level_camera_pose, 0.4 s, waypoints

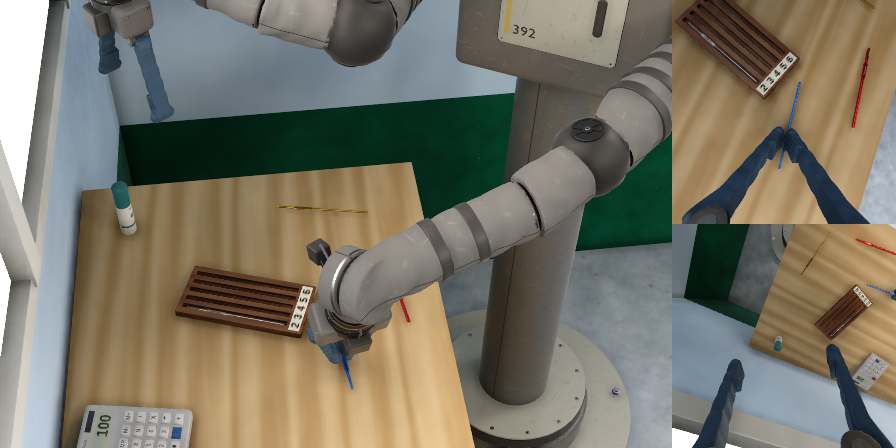R -302 961 1179, 0 100 0, 63 0 -78, 124. L -20 1213 907, -11 94 32, 95 0 31, 2. Camera 1244, -2 73 69, 100 2 0
R424740545500600500563500422124 L495803477489594532595500531002

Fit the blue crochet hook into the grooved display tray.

L495808477489594533595500531006
